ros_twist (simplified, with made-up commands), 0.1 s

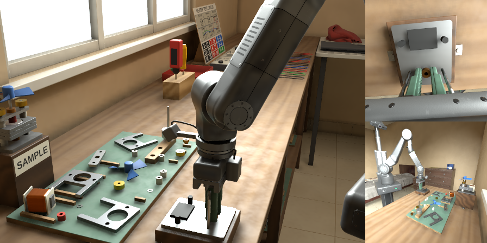R 349 285 51, 0 0 -100, 34 -94 0, 16. Base. Camera -18 809 466, 61 -72 -35, -76 -65 0

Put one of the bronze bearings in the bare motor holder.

twist: {linear: {x: -0.003, y: 0.002, z: -0.007}, angular: {x: 0.00, y: 0.00, z: 0.00}}
gripper: {position: 0.000}
cmd_vel: {linear: {x: 0.000, y: 0.000}, angular: {z: 0.00}}
